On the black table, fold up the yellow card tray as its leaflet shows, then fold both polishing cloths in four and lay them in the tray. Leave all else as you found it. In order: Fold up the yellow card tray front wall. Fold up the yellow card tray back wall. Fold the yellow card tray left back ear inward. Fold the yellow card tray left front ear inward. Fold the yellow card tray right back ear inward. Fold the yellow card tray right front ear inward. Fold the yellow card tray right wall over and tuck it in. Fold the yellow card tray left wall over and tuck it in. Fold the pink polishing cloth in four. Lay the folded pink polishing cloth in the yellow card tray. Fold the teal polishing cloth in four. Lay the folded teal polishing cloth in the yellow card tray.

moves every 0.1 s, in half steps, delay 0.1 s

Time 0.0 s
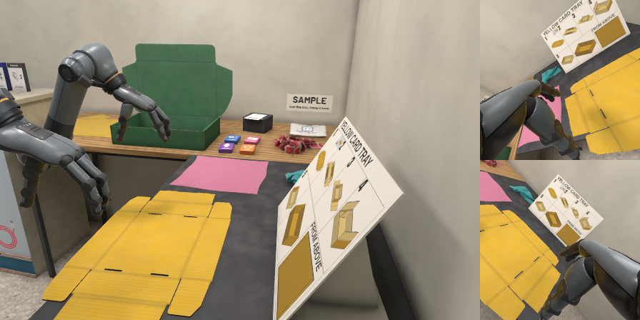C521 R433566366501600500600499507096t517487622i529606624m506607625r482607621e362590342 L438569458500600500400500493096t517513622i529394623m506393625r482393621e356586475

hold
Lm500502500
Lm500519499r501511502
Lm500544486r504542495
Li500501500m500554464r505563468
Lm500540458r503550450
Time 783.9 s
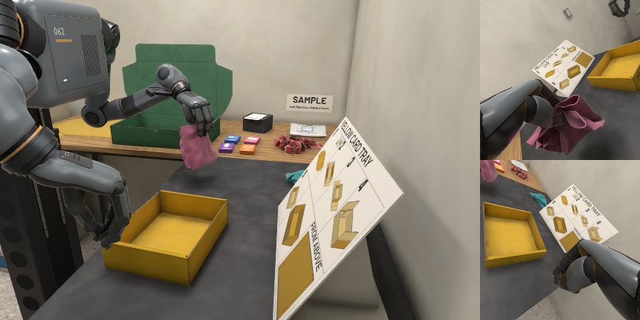C521 R453572354500600501591500542000t517542623i524553624m506550625r487551621e353485355 L471576494522595480429530564000t517460625i524444626m506444626r487451620e371573549

hold
hold
hold
hold
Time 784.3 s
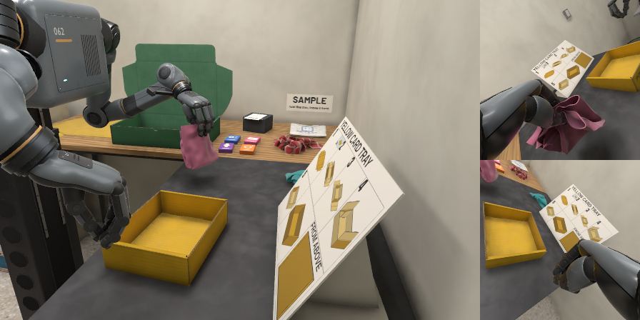C521 R453571354500600501591500542000t517542623i524553624m506550625r487551621e353485355 L471576494522595480429530564000t517460625i524444626m506444626r487451620e371573549

hold
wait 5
L505490481504510501500
L512482464507520505500
L515478454507524505500
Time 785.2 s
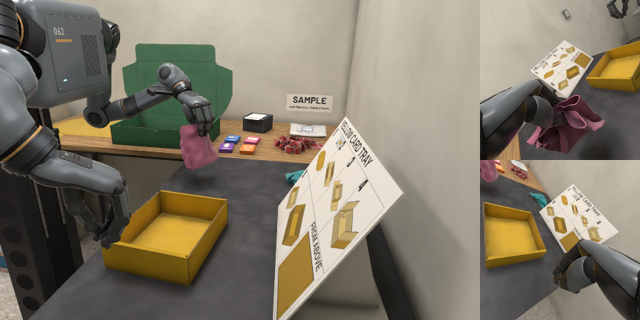C521 R453571354500600501591500542000t517542623i524553624m506550625r487551621e353485355 L472574491520596480433528568000t517460625i524444626m506444626r487451620e378575549

L514478452507524505500
L510478450507526505500
L508478450507526505500
L506480449505526504500
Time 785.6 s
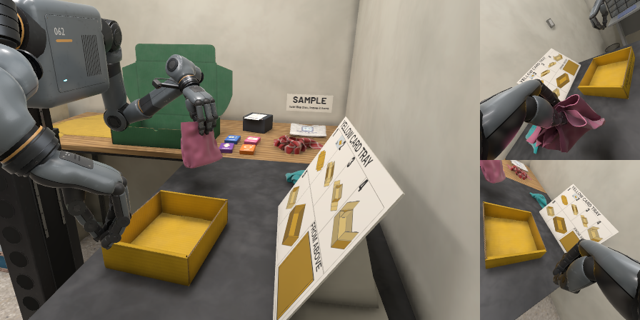C521 R453572354500600501591500542000t517542623i524553624m506550625r487551621e353485355 L474570481513598482446522581000t517460625i524444626m506444626r487451620e396576547

L507484447505526504500
L508488445507526505500
L508490445507526503500
L506492445506526502500
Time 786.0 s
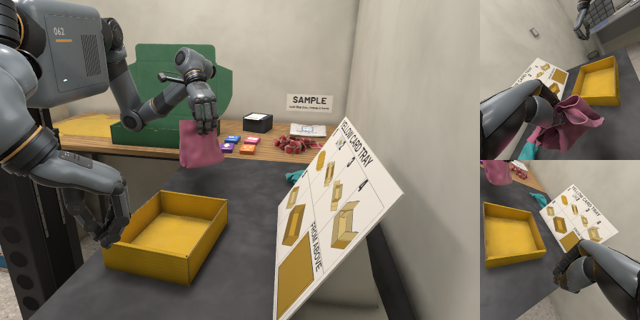C521 R453572354500600501591500542000t517542623i524553624m506550625r487551621e353485355 L475567469507599485462516591000t517459625i524444626m506444626r487451620e412574542

L504496444506526502500
L502498443506526502500e558480481
L500498444504524500500e560474493
L499500446504524500500
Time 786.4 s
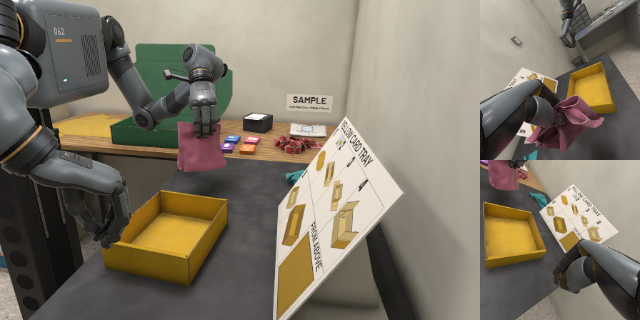C521 R453572354500600501591500542000t517542623i524553624m506550625r487551621e353485355 L476566457503599489480511597000t517459625i524444626m506444626r487451620e425570538

L497500445504524500500
R500498500 L493498444504524500500e547474473
L490498443504524500500e551468483
L490500447506522500500e551464485
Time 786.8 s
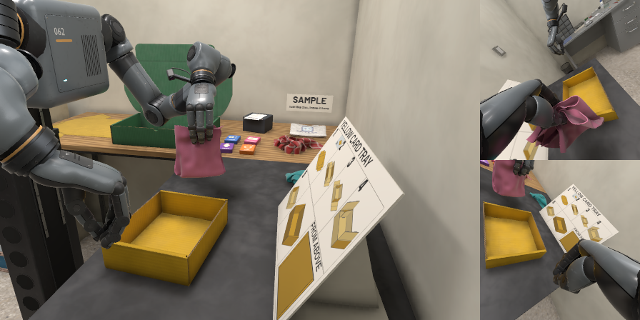C521 R453571354500600501591500542000t517542623i524553624m506550625r487551621e353485355 L475566445502600493498507600000t516459625i524444626m506444626r487451620e435564533

L491500450504522501500e546466481
L490498452504522501500e538470474
L488500453504520500500e534470472
L486498452503518499500e533466474
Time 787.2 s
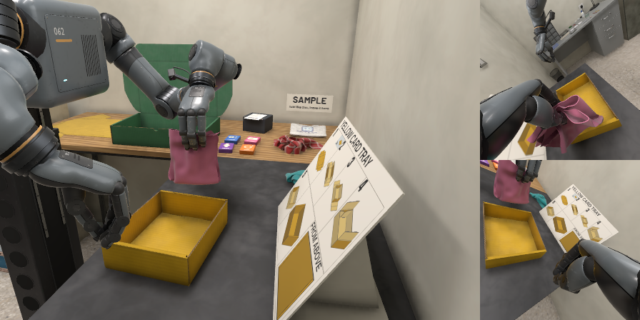C521 R453571354500600501591500542000t517542623i524553624m506550625r487551621e353485355 L473566435500600497514503599000t516459625i524444626m506444626r487451620e444557528

L488498457503518499500e534464478
L489500462502516501500e532464478
L491500467502514501500e527468480
L495500479502508501500e518478487
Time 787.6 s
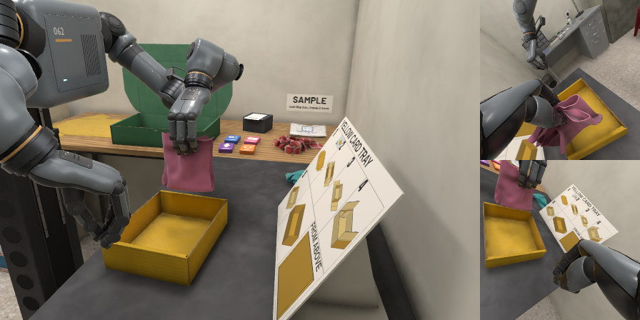C521 R453571354500600501591500542000t517542623i524553624m506550625r487551621e353485355 L470566426500600500527500596000t516459625i524444626m506444626r487451620e451549523

hold
hold
L499498502
hold
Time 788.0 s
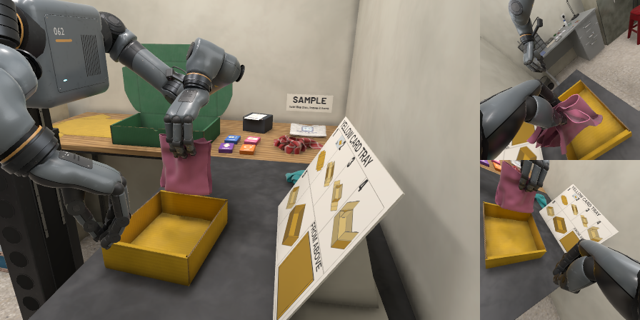C521 R453571354500600501591500542000t517542623i524553624m506550625r487551621e353485355 L470566424500600500529500596000t516459625i524444626m506444626r487451620e452548522

hold
hold
L500514500503500499500e504494506
L502530501e508490512
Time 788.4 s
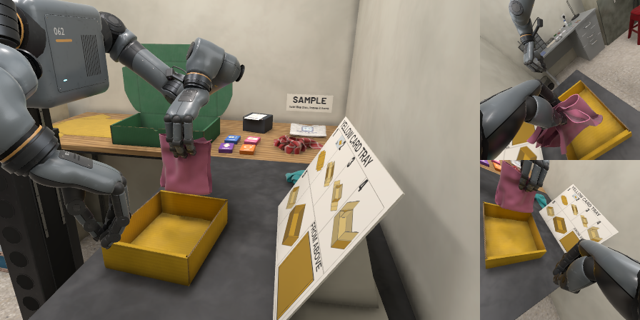C521 R453571354500600501591500542000t517542623i524553624m506550625r487551621e353485355 L470566424500600500529500596000t516459625i524444626m506444626r487451620e452548523

L504536501504500500500e505494510
L502536501505500498500
L500536500505500498500
L500538500504500500500
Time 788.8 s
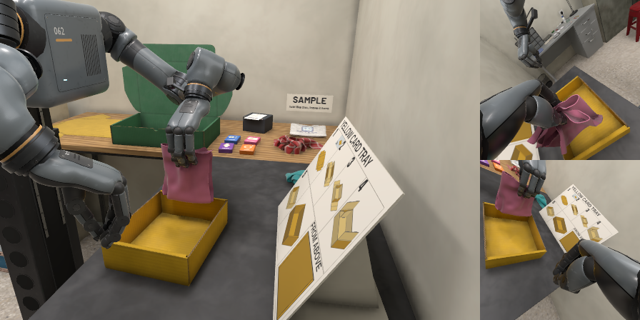C521 R453571354500600501591500542000t517542623i524553624m506550625r487551621e353485355 L470574424502600504529496596000t516459625i524444626m506444626r487451620e453548524

L500536500504500500500
L500536500505500498500
L499536497506500496500
L498536495508500496500
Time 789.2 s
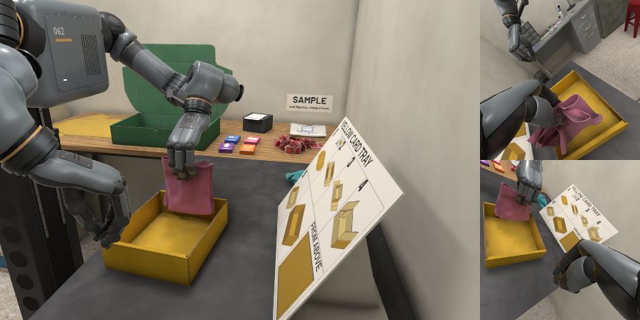C521 R453571354500600501591500542000t517542623i524553624m506550625r487551621e353485355 L470582424502600508529492595000t516459625i524444626m506444626r487451620e452549523

L495536490510500497500
L496534483510500497500
L495532479510500497500
L493526474510500497500
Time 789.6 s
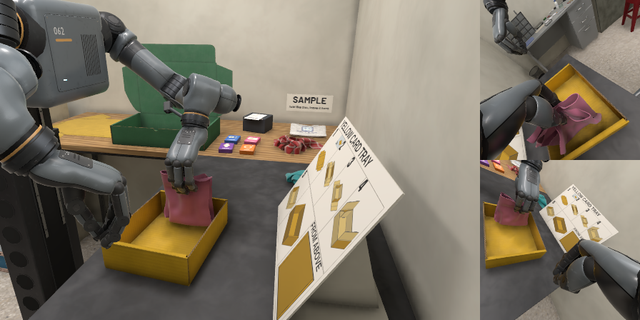C521 R453571354500600501591500542000t517542623i524553624m506550625r487551621e353485355 L469590422505599515529485595000t516459625i524444626m506444626r487451620e451548518

L492522471510500495500
L490522470510500495500
L490522470510500497500
L491524473510500497500
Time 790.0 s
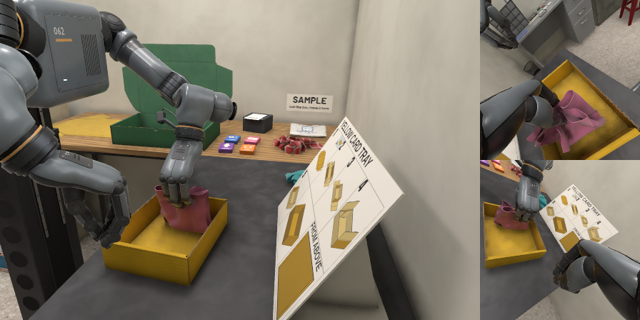C521 R453571354500600501591500542000t517542623i524553624m506550625r487551621e353485355 L468595416507597522528477593000t516459625i524444626m506444626r487451620e451546509

L492524476508500496500
L492524476507500498500
L493522478507500498500e500480466
L493522478508500496500e506472468
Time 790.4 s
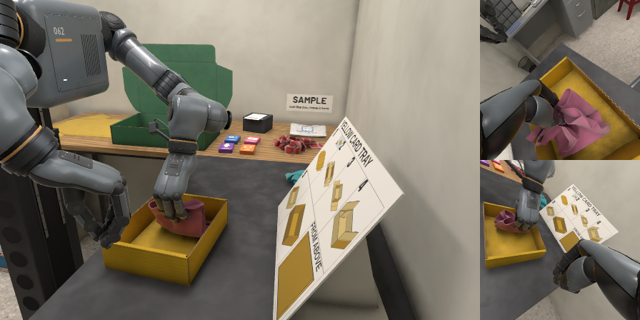C521 R453571354500600501591500542000t517542623i524553624m506550625r487551621e353485355 L466600411508595529528470591000t516459625i524444626m506444626r487451620e450542501

L494522481e503476469
L496522482504500500500
L495520485504500500500
L495520485505500498500e489488472
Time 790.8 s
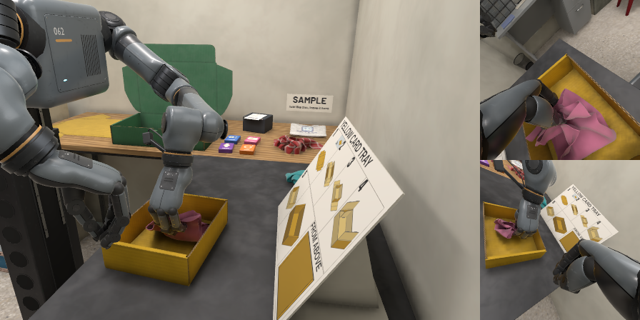C521 R453571354500600501591500542000t517542623i524553624m506550625r487551621e353485355 L465605407510594533527465590000t516459625i524444626m506444626r487451620e449539494

L496520488e495486474
L496516488503500499500
L498510493
hold
